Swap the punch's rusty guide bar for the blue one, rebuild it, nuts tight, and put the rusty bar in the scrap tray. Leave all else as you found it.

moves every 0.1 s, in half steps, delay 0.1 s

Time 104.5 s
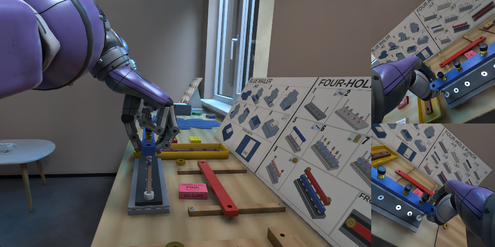C511 R485528355500600500599500515018t515530624i525563625m506563625r489543556e459499278 L476528411501600500401501485018t515469624i523436625m506436625r490457556e425486478

hold
L500502500
R502504499 L500504500500498500500
R503510501 L500508500t502473490
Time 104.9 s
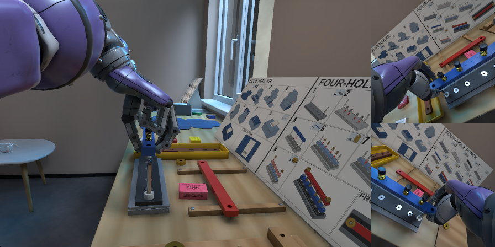C511 R485528355500600500599500515018t515530624i525563625m506563625r489543556e459499278 L476528411500600500401500485018t515469624i523436625m506436625r490457556e425486478

R502512499500498500500 L500510500500498500500
R502510499 L500510500
R500510500 L500510500
R500510500 L500510500
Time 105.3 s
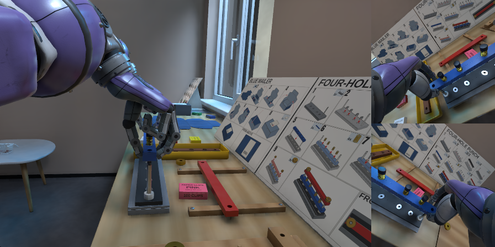C511 R486531355500600500599500516018t515530624i525563625m506563625r489543556e458500277 L476531411500600500401500484018t514469624i523436625m506436625r490457556e425488478

R500510500e498498496 L500510500
R499510498 L500510500
R499510498 L500512500
R500512500 L500512500
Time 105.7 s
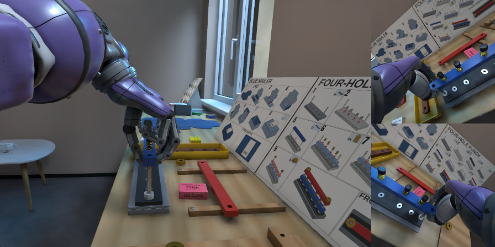C511 R485533355500600500599500516018t515530624i525563625m506563625r489543556e457500276 L476533411500600500401500484018t514469624i523436625m506436625r490457556e424489478

R500512500 L501510502
R500510500 L500510500
R500506500
L500502500
